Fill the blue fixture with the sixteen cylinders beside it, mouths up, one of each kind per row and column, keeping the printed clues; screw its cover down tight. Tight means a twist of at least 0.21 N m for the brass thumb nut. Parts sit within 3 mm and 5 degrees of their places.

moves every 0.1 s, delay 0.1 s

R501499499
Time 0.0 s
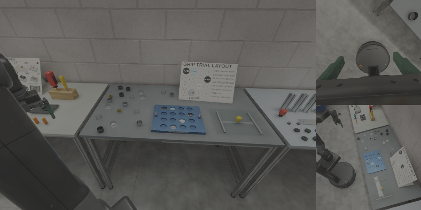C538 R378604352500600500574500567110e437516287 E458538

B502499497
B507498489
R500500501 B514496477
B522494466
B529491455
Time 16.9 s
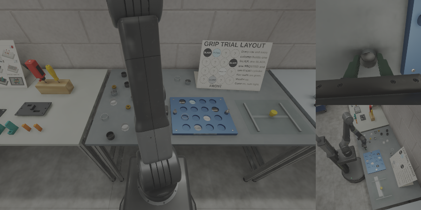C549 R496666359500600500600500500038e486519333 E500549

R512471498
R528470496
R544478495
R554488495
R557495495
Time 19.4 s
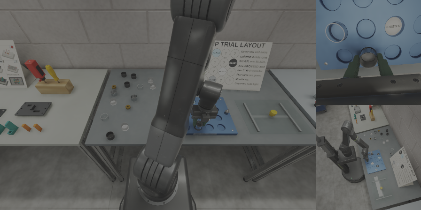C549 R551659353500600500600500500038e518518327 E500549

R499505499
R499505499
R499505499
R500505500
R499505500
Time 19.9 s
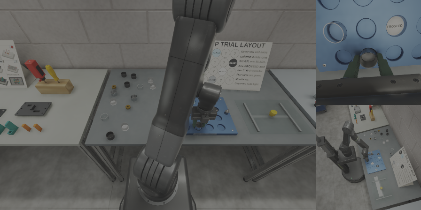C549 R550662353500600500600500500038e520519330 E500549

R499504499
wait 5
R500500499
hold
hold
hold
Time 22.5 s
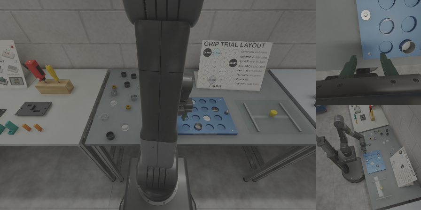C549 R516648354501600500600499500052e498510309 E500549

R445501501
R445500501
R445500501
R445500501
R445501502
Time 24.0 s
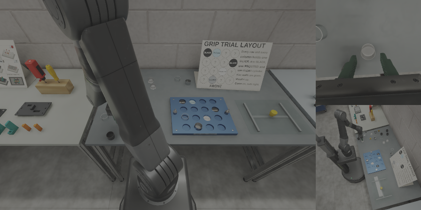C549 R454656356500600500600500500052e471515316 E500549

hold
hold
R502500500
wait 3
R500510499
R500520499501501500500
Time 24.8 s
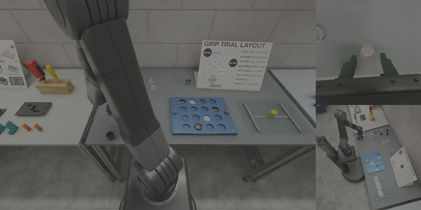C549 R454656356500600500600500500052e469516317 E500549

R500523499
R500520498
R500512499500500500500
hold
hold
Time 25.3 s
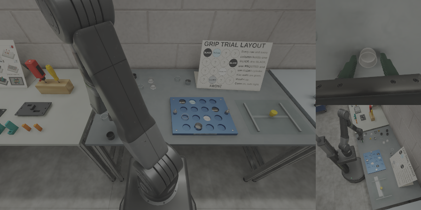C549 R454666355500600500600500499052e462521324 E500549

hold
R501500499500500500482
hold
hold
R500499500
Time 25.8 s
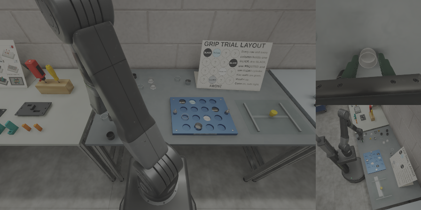C549 R454666355500600500600500499038e462521324 E500549

hold
hold
R501497500
R504486500
R509474499
R524471498
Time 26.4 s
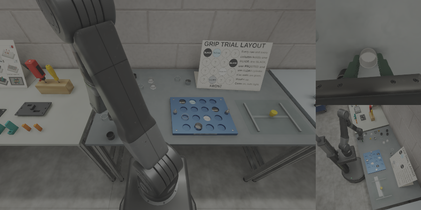C549 R455662355500600500600500499038e468517319 E500549

R539476499
R548485499
R551493498
R552498498
R552499499
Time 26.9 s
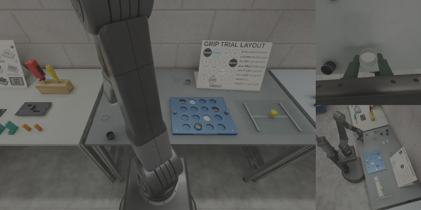C549 R477653355499600500600501499038e484512312 E500549

R552500499
R552500499
R553501498
R553501498
R552501498
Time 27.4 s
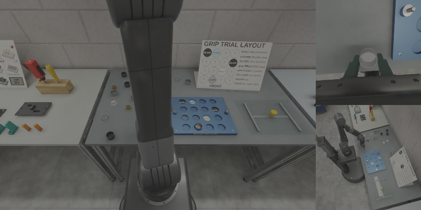C549 R505653354499600501600501499038e495511314 E500549

R552501499
R552504499
R549507499
R537514499
R523517499
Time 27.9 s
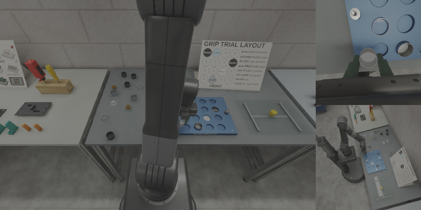C549 R533656353499600501600501499038e507514322 E500549

R511513499499499499500
hold
hold
hold
hold
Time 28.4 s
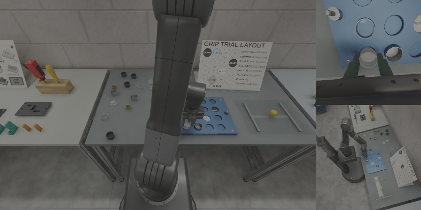C549 R535659353500600500600500500038e510516326 E500549

hold
R499499500
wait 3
R499501500
R499504500501501500500
R499505499
R500505499
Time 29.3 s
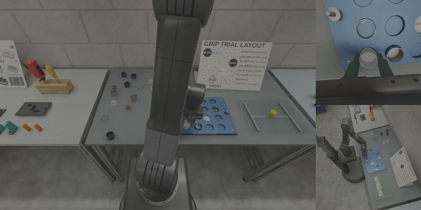C549 R535661353500600501600500499038e510516327 E500549

R500505499
R500506499
R499506499
R499504500
hold
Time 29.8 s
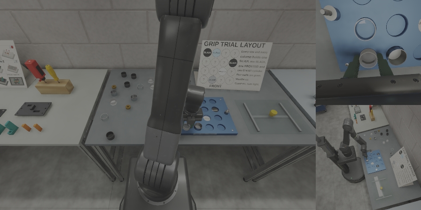C549 R535664353500600501600500499038e511518331 E500549

R500500499
hold
hold
R499500499500500500514
hold
R500500500
R500500500
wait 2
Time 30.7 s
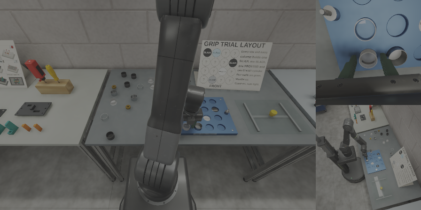C549 R535664353500600501600500499052e511518331 E500549

R499494499
R497479499
R489467499
R472467496
R457474494
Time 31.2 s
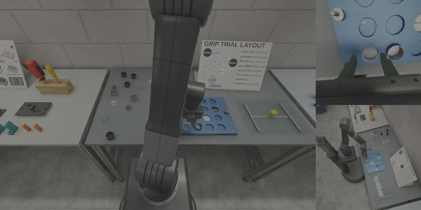C549 R532654353500600501600500499052e504512316 E500549

R450484494
R447493494
R445498494
R444500493
R444501493
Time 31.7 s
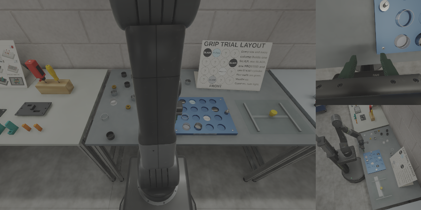C549 R504648350501600501600499499052e494509303 E500549

R444500494
R444500494
R445500493
R445501493
R444501494
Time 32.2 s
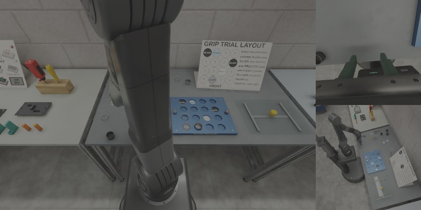C549 R475648346501600501600499499052e487510301 E500549

R444501494
R444502494
R445506494499500501500
R451511494
R465519496
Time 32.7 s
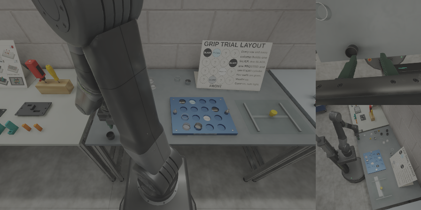C549 R445650343501600500600499499052e472513305 E500549

R480520498
R492513500
hold
R501500500
hold
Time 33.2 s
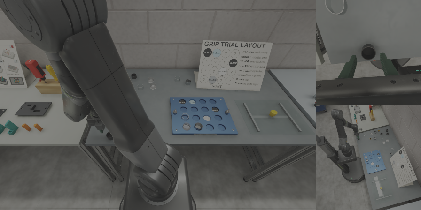C549 R438656342501600500600499499052e464516308 E500549

hold
hold
hold
R502500500
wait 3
R501509500
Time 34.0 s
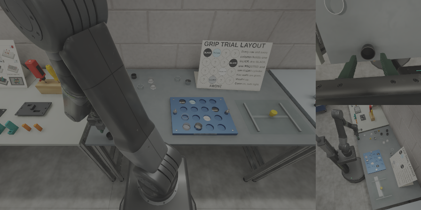C549 R438656342500600500600500499052e464516308 E500549

R500519499
R500523499500500501500
R500520499
R501512500
hold
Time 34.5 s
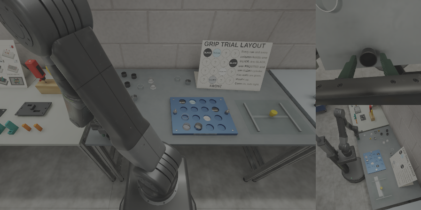C549 R438666342500600500600500499052e454521313 E500549

hold
hold
R501499500500500500482
hold
hold
hold
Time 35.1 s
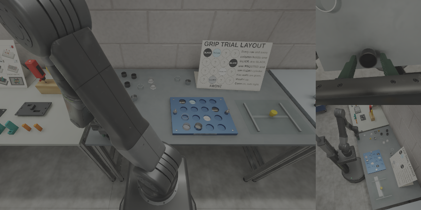C549 R438666342500600500600500499038e454521313 E500549

hold
hold
R501497499500500500496
R503484500
R508471500
R523467502
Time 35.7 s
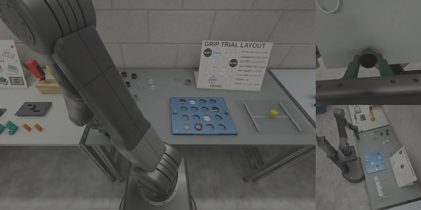C549 R439659342500600500600500499038e462517310 E500549

R538471503
R547480504
R552490504
R554497505
R554499505
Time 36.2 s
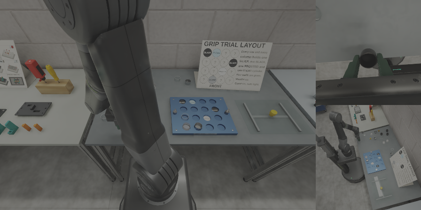C549 R463650344499600500600501499038e482510304 E500549

R554500505
R554501505
R555501505
R555500505
R555500505
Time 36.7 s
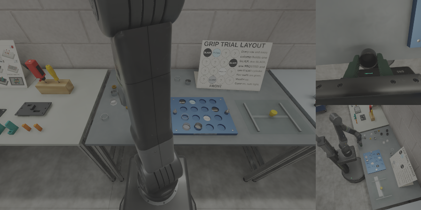C549 R495650347499600500600501499038e492509304 E500549

R554500505
R554501505
R555501505
R555500506
R554500505
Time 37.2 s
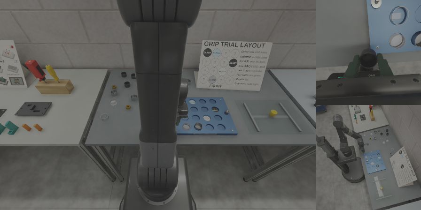C549 R521650349499600500600501499038e500510310 E500549

R554501505
R555501505
R555501505
R554502505
R553506505
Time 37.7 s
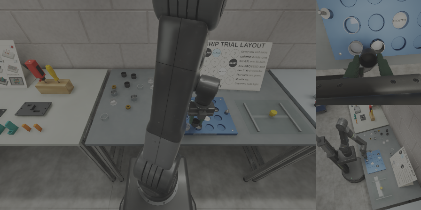C549 R550650352499600500600501499038e514514318 E500549

R550512505
R537519503
R521523502
R508516501
hold
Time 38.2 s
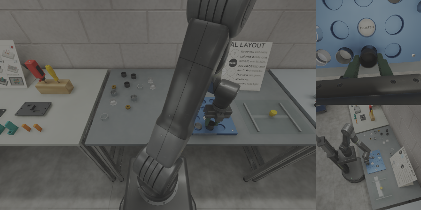C549 R566659353499600500600501499038e527520328 E500549

R500500500
hold
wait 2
R498499499
hold
hold
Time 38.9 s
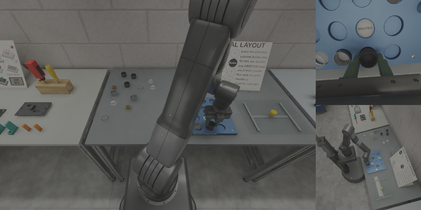C549 R566659353500600500600500499038e527520328 E500549

hold
R499501500
R498503500500499499500
R498505499
R499505499
R500505499
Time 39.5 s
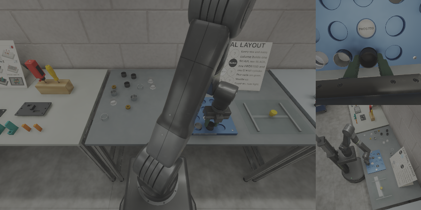C549 R566661353500600500600500500038e528521329 E500549

R499505500
R499506499
R499504499
hold
hold
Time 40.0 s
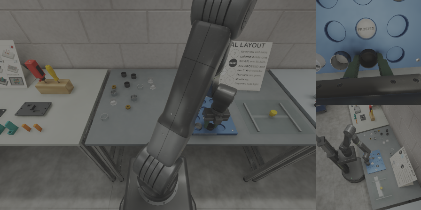C549 R566663353500600500600500500038e529522331 E500549

R499500500500500500514
hold
hold
hold
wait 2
R498491499
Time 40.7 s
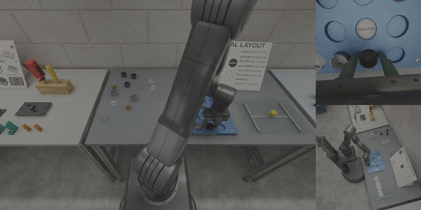C549 R566663353500600500600500500052e529523331 E500549

R496476500
R486467501
R469468503
R456476505
R449486506
